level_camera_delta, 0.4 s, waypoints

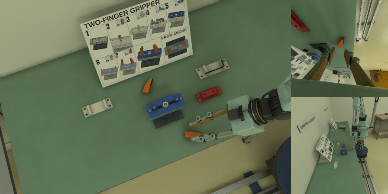R 188 1176 335, -70 71 -5, 8 0 -100, 44. Base. Camera 1244, -1 93 37, 100 1 0

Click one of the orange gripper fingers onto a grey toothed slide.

R487534500500499500500 B500500500
